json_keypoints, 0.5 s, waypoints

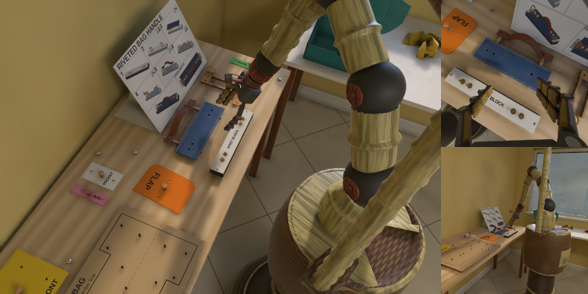R 572 -87 82, 27 31 -91, 81 -58 5, 104. Base. Camera -32 624 1172, 38 -45 -81, -69 -72 7
{"arm": {"points": [539.5, -123.5, 190.9, 521.8, -50.5, 78.6, 622.5, -122.6, 84.4]}, "base": [0.0, 0.0, 0.000]}

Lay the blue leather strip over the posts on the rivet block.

{"arm": {"points": [590.3, -59.1, 188.8, 533.8, -34.7, 68.5, 657.7, -39.5, 73.4]}, "base": [0.1, 0.1, 0.000]}
